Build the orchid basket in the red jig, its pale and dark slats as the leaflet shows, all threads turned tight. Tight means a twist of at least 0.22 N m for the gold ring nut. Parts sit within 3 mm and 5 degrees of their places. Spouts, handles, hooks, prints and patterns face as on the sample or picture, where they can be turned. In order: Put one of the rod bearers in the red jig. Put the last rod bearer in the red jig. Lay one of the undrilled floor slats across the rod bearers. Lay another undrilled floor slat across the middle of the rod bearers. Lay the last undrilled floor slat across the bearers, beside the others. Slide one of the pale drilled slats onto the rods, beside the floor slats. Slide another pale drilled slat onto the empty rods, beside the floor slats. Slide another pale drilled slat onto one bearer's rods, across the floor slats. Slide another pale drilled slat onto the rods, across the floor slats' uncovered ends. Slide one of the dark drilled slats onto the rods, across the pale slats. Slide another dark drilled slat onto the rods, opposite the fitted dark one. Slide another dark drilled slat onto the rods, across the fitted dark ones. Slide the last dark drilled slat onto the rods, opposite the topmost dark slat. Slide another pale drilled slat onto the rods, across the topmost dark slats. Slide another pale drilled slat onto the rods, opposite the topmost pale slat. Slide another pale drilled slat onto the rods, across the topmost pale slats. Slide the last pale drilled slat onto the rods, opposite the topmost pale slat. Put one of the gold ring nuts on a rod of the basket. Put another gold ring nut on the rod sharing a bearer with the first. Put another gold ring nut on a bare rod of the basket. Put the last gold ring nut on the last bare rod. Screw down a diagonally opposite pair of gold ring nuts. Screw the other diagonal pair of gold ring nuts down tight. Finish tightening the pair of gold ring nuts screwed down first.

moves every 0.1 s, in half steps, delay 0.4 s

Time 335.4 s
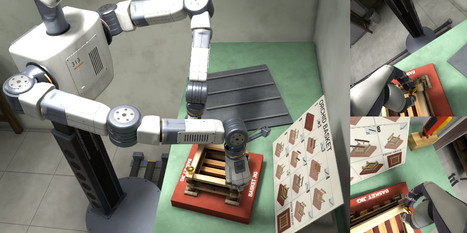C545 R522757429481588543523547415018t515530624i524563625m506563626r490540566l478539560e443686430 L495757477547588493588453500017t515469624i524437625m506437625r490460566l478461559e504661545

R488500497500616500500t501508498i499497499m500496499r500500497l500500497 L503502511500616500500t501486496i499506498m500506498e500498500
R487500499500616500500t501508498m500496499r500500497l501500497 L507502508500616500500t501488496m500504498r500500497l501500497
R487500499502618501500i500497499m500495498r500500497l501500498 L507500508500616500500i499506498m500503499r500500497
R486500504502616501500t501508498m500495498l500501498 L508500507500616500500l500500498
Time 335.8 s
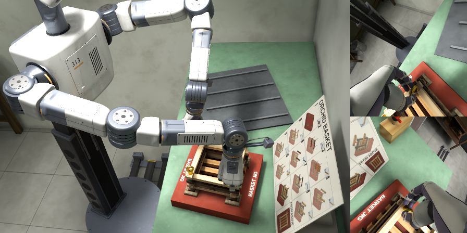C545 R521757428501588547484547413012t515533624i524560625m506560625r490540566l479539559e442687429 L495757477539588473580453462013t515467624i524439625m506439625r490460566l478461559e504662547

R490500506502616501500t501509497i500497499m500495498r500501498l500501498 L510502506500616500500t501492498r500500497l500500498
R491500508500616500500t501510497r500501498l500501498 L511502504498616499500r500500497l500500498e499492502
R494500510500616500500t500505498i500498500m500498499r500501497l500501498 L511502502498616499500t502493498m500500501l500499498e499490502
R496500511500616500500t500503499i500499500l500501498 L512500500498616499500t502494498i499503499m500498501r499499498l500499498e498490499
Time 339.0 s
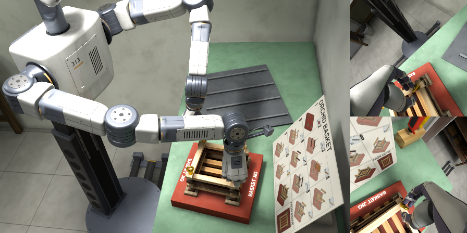C545 R521751429485588545513547413017t515531624i524563625m507563625r490540566l479539560e442683427 L495752477545588487588453490018t516470624i523437625m506437625r490460566l478461559e503656546

R498500499
Rm500501500
hold
hold
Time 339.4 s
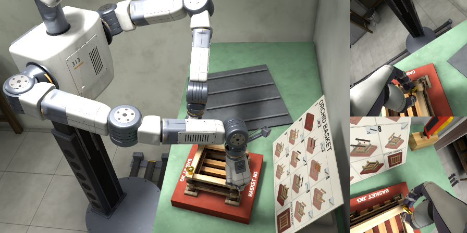C545 R522757429480588543524547415017t515531624i524563625m507562625r490540566l479539560e443687431 L496757477547588493588453500018t516470624i523437625m506437625r490460566l478461559e503659544

R497500498500544500500t501503500i500499500m500498500 L500500504500544500500t500498500m500501500
R493500496500588500500t501513497i499494499m499494498r500500498l500500498 L499500509500588500500t500493498i500502499m500503499r500500499l501500499
R490500494500612500500t501505499i500498499m499498499r499500500l501500500 L498500511499612502500t501488497i500505499m500506498r500500497l501500497
R489500496500616500500t501505498i500498499m500498499r500500499l500500499 L500500512499616502500t501487496i499506499m500506498e501506505
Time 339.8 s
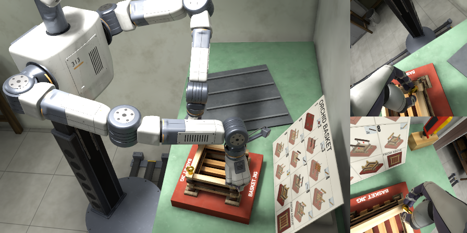C545 R521757429480588543523547415017t515531624i524563625m507563625r490540566l479539560e443687430 L496757477547588493588453500018t516470624i523437625m506437625r490460566l478461559e503659544

R487500495500616500500t501506498i500498499m500497499r500501498l500501498 L503502511500616500500i499506499r500500497e500498504
R485502498500616500500t501508498r500500497l500500497 L504502509501616498500i499506498m500503499r500500497l501500498
R487500499500616500500t501508498i499497500m500495499r500500497l501500498 L507502508500614500500t501490497i499507498l501499498
R488500505502618501500t500508498r500500497l500501498 L508500507500616500500r500500497l500499498
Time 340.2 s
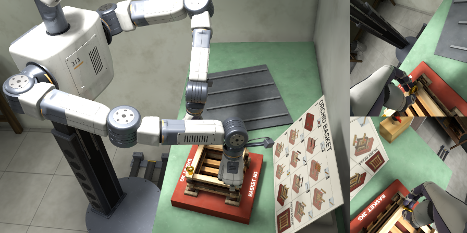C545 R521757428506588547476547415010t515535624i523559624m506560624r490540565l479539559e442687430 L495757477536588469576453454011t516465623i524439625m506441624r490460564l479461557e504661545

R489500507502616501500t500509497i499497499m500496499l500501498 L510500506498616499500r500500497l500500498e500496507
R491500508502616501500t501511496i500495498m500496498r500501497l500501498 L510502503498618499500t501491497i499506498l500500498e499490502
R493502512500616500500t500504499i500499500m500499500l500501498 L512502500500616500500t501492498i499505499m500500501r499499498l500499498
R495502513500616500500t499502500r500501498l500501498 L512500500500616500500t501493498i500504499m500499501
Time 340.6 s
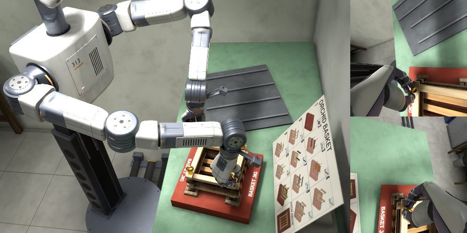C545 R520757428537588529423547457006t516537623i523558624m506558624r490540562l479539556e441688427 L495757479504588453522453414007t515464623i523440625m506444623r491460561l479460555e504661546

R499500513500616500500t499500500i500500501m500500501l500500499 L511500497500616500500t501494499r500499499l500499499
R502502513500616500500m500501500r499500500l501499500 L512502495498616499500t501496499i500503499m500498501r500499499e500498500
R504500514500616500500i500501500r500500501l501499501 L511502493498616499500t501498500i499502500m500498501r500499500e499494497
R506500513501618498500t500501500i500501500r500500502l501499502 L509500492500616500500t501498500i499501500m500497501r500499502l500500502
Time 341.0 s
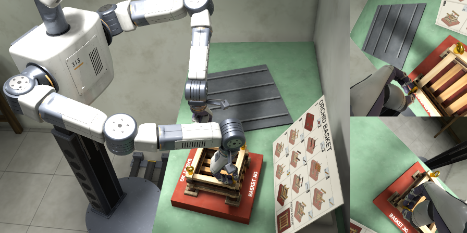C545 R519757428547588495415547523006t516537623i523558624m507558624r490541559l478541553e440690425 L495757479470588464456453423008t515465624i523440625m506444623r490459558l479459552e504660547

R507500511501616498500t500501500r500500503 L506500490500616500500t501499500r500500503l500501503
R508500509501602498500t500501500r500500502 L503500490500602500500m500499500l500501502
R502496504500534500500r500500499l500500499 L501496498500534500500t500499500m500501500r500500499l500500499
R498490496500456500500t500500499m500501500 L499490506499456502500t499500500i500499500m500501500e499488506
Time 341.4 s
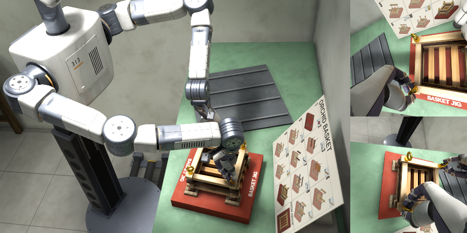C545 R518757429530588463455547576009t515535624i523558625m507560625r490541559l479540553e439691425 L497757480453588495415453477010t516466624i523440625m506442624r490458557l479459552e504659547

R493478492500400500500t500498499i500503500m500503500 L497480510499400502500t499503500i500497500m500498500
R493470489500382500500 L494470510500382500500r500500499l500500499
R494466487500378500500t500498500i500503500r500500502l500500502 L491466508501376498500m500497500r500501501l501500501
R496470486500376500500 L489470507500376500500i501499500m500497500r500500503l500500503
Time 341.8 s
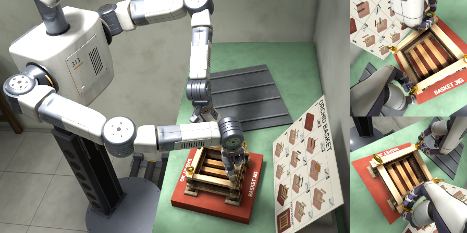C545 R518757430511588454493547588011t515533625i523558625m507560625r490541560l479540554e439691424 L497757479455588516413453516011t516467625i523440625m506441625r490458559l478459553e504659547

R501484487500376500500i500501500 L488482505500376500500r500500504l500501503e498490499
R505494487499376502500t500499500r500500502l500500502 L489494503502376501500r500501503e499494495
R509500489499376502500t500499501m500500501 L488500500502376501500m500499501r500500502l500500502e499498490
R509500492500376500500i500501501r500500502l500500502 L490502497499378502500r500500502l500500502e500502496
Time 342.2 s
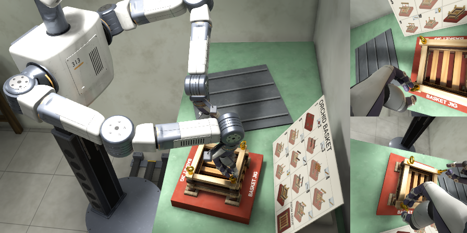C545 R518751429540588475434547558016t515531624i523562625m507563625r490541560l479540555e439688422 L496751480457588480427453451017t515470625i523437625m506439625r490459558l478459553e503656549

R509500492500376500500i500501500r500500502l500500502 L490500494500378500500r500500502e500500496
R510500494500376500500 L491500492500376500500r500500502l500500502e500500493
R514500496500378500500r500500502 L492500491502376501500r500500502e500500493
R514500499498376499500 L494500490499376502500r500501502l501501502e498496492
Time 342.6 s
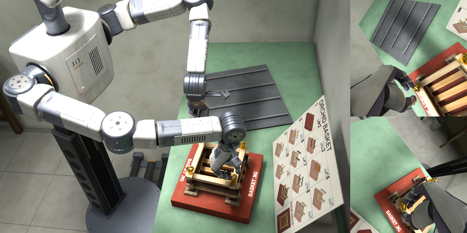C545 R519750428545588513412547491017t515530624i523562625m507563625r490541563l478540557e440685423 L495750479486588455487453413018t515470625i524437625m506436625r490459562l478460556e503655548

R512500503498378499500r500499501l501499501 L497500489499378502500e498494492
R513502505500378500500 L499502490500380500500e496488491
R510516506500386500500 L501516491500386500500
R508534507500404500500 L501532491500404500500e501514487
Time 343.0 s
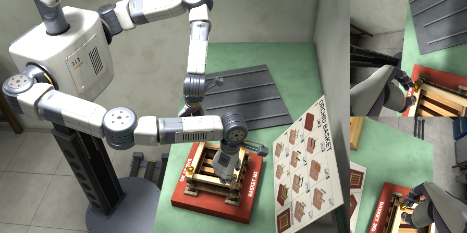C545 R520750428526588540441547435018t515530625i523563625m507563626r490541565l478540559e441683425 L495750478519588457548453426018t515470625i524437625m506436626r490459565l478460558e503655547

R504540505 L502540497e506534494
R502536501500488500500 L501534498499488502500e506536501
R500520500 L501520503e504524505
R500508500498506499500 L499508502500506500500e502512501
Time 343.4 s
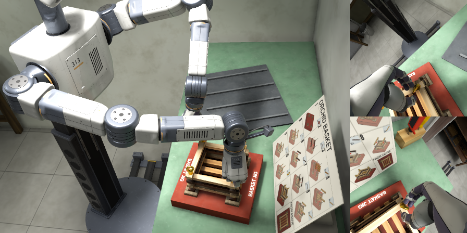C545 R521751429486588545513547413018t515530625i523563625m507563626r490540566l479539559e442683427 L495752477546588487588453490018t515470625i524437625m506436626r490460566l479461559e502654545

hold
hold
hold
R498500496502542501500t501504499m500498499 L500500504500544500500t500496499i500501500m500502499
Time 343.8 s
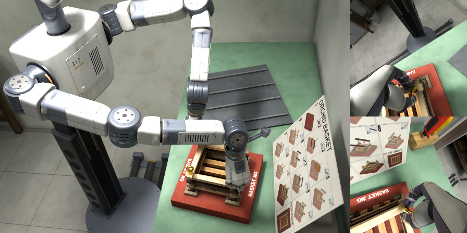C545 R522757429480588543524547415018t515530625i523563625m507563626r490540566l479539559e443687430 L496757477546588493589454501018t515470625i524437625m506436626r490460566l479461559e503659544

R492500493502586501500t501512497i500496499m499494498r500500499l500500499 L499500509498586499500t500492498i499503499m500504498r500500498l500500499
R488500493500612500500t500504499i500499500m500498499r499500500l500501500 L500500512498612499500t500497499i500501499m500502499r499500500l501500500
R487500495500616500500t501512496i500495499m500495498r500500498l500500498 L500500512500616500500t500493498i499503499m500503499r500499499l500500499
R486500496500616500500t502518494i499493498m500492497r500500497l500500497 L503500511503616499500t501489497i499505499m500504499r500500497l500500497e500500500
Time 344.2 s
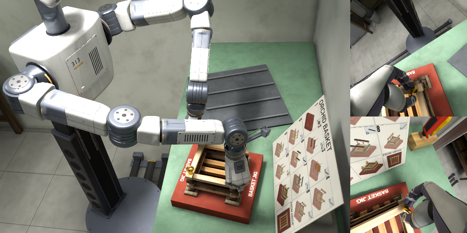C545 R522757429481588543522546414018t515530625i523563625m507563626r490540566l479539559e443687430 L495757477546588492589454499018t515470625i524437625m506436626r490460566l479461559e503660544

R487500499500616500500l501500497 L505500507500616500500t501487496i499505499m499505499l501500497e499496497
R486500501500616500500t501514495i499495498m499492497r500500497l501501497 L508500507500616500500i499505499r500500497
R486502504502616501500t500511496m499495498r500500497 L508500507500616500500i499507498r500500497l501499498
R487502506502616501500t500506498i500497499m500501501l500500498 L508502507500616500500i499508498l500500498
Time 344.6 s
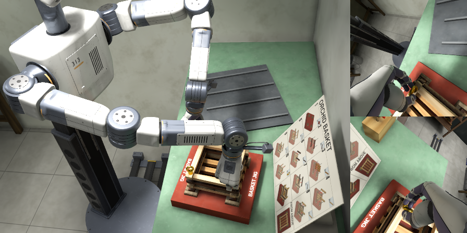C545 R521757428515588545459547422009t515536623i523559624m507559624r490540564l479539558e442687429 L495757478529588462565453440012t515467624i523439624m506440624r490460565l479461559e504662546

R491500508502616501500t500503499i500499500m500504502r500500497l500500498 L510502503500616500500r500500497l500500498
R491500511500616500500t499501500i500501501m500504502l500500498 L511500502498616499500t501492498i500505499r500499497l500500498e499492502
R495502513500616500500t499499500m500504502r500501498l500501498 L512500500498616499500t501493498m501499500l500499498e498490499
R496502514500616500500t500498500i500501500m500504502r499502500l500501500 L511500497498616499500t501495499i500504499l500499498e498492499
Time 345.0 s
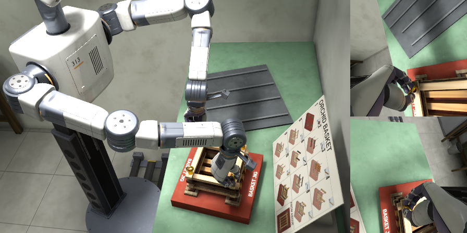C545 R520757427542588521416547472001t515539623i523558624m506552622r490540561l479540555e441688427 L495757479495588453505453412007t515464623i523439625m506444623r490460561l479460555e504661547

R500502516503614499500t501500500i500502500m500505502r499501501l500500501 L510502494500614500500t501496499i499502499m500498501r499499499l500499499e500496504
R504502516503616499500i500501500r500500503l500499503 L510502494500614500500t500498499m500497501r499498499l500499500e499498497
R507502516501616498500 L509500492500616500500t500499500i499501500r500499501l500500501e500498500
R510502515500616500500m500504503r500500502l501500502e500510504 L508500491500616500500i500501500m500498501r500500502l500500502e500498500
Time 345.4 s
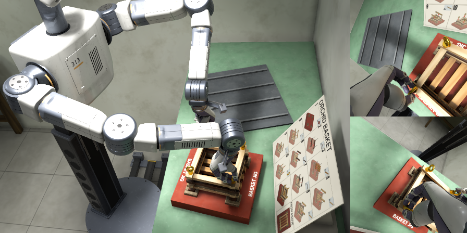C545 R518757428545588485421547539005t514537623i523559625m506554622r491541558l479540552e440689425 L496757479463588470441453434008t515464624i524440625m506444623r490459558l479460553e504660547

R511502513500602500500 L505500491500602500500m500500501
R508498507501534498500t501501500m501505502r500500502l500500502 L503496499498536499500t500499500m500501500r500500499l500500499
R501492498501456498500t501498500i500502500m501508502r500499503 L501490505498456499500t500500499i500499499m500500499
R497480494501400498500t500496500i501503500m500509502r500499503 L498480511500400500500t500501499i500498499m500498499e499486509
